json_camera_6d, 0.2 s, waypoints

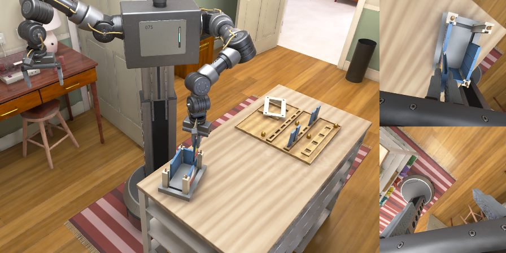R -572 -172 1343, -3 79 61, -98 11 -19, 110. L 27 75 1427, -3 79 61, -92 -25 28, 8. Base. Camera 1141, 3 -79 -61
{"right": {"position": [-0.572, -0.172, 1.343], "rotation": [0.218, 0.598, -0.771, -0.975, 0.109, -0.192], "gripper": 0.110}, "left": {"position": [0.027, 0.075, 1.427], "rotation": [-0.381, 0.554, -0.740, -0.924, -0.255, 0.285], "gripper": 0.008}, "base": [0.000, 0.000, 0.000]}

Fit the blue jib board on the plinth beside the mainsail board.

{"right": {"position": [-0.572, -0.173, 1.343], "rotation": [0.218, 0.598, -0.771, -0.975, 0.109, -0.191], "gripper": 0.110}, "left": {"position": [0.027, 0.082, 1.433], "rotation": [-0.377, 0.553, -0.743, -0.925, -0.254, 0.281], "gripper": 0.000}, "base": [0.000, 0.000, 0.000]}
